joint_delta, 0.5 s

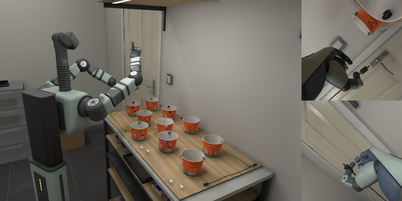R joints 115 17 93 56 16 6 19, 713 14 515, 34 92 17, 94 -34 -1, 2, tips 16 27 90, 16 46 92, 5 38 53, -8 36 47. L joints 129 -11 34 84 30 39 -84, 690 -5 205, 87 46 -15, -47 88 1, 14, tips 14 -21 91, 14 -58 92, 5 -37 62, -9 -34 55. Torso joints 705. Base. Camera -705 -1022 677, 81 49 -32, 53 -85 2

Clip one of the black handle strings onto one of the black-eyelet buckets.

R501501500502501502501498t500511495i503489492m500500500r500500500 L468498450451439494466499t500500500i500500499m500500500r500500500 B500500500
